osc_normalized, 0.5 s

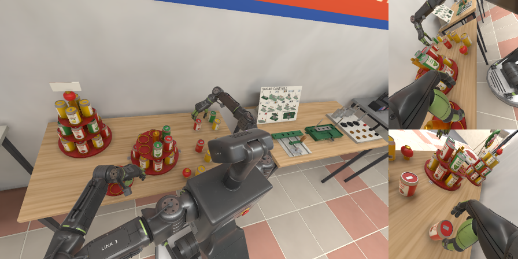R 595 -288 118, 1 1 -100, 9 100 1, 63, tips 15 8 125, 23 86 125, 7 86 126, -10 40 66, -21 39 59. L 299 267 138, -1 0 -100, -34 94 0, 64, tips 15 -7 124, 24 -86 125, 6 -86 126, -10 -40 66, -21 -39 60. Base. Camera -124 352 972, 53 -46 -71, -50 -85 17

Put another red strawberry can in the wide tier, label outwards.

[0.007, -0.007, -0.098, 0.007, 0.003, 0.004, -0.15, -0.001, 0.029, 0.000, 0.000, -0.031, 0.000, 0.000, -0.035, 0.000, 0.000, 0.000, 0.000, 0.000, 0.000, 0.000, 0.000, 0.000, 0.000, 0.000, 0.000, 0.000, -0.33, 0.000, 0.000, 0.000, 0.000, 0.000, 0.000, 0.000, 0.000, 0.000, 0.000, 0.000, 0.000, 0.000, 0.000, 0.000, 0.000, 0.000, 0.000]
